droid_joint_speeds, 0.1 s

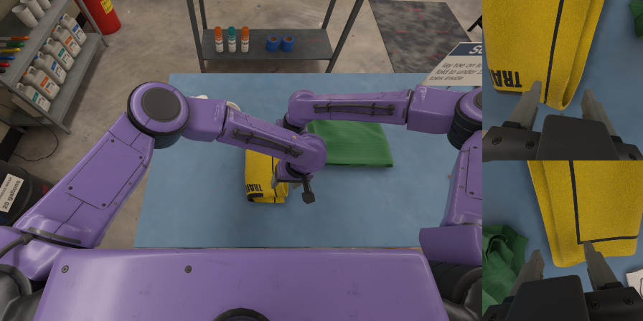R joints 96 36 56 96 -67 -64 -107, 498 -143 891, 0 10 -99, -1 99 10, 60. L joints 92 -16 62 79 -59 -81 116, 356 -139 891, 0 10 -99, 1 -99 -10, 60. Torso joints 838. Base. Head 0 63. Camera 113 0 1534, 45 0 -89, 0 -100 0

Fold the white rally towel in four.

[0.14, 0.14, -0.02, 0.10, 0.10, -0.09, -0.06, 0.36, 0.09, -0.10, 0.08, -0.11, 0.16, -0.10, 0.00, 0.36, 0.001, 0.000, 0.000, 0.00, 0.00, 0.00]
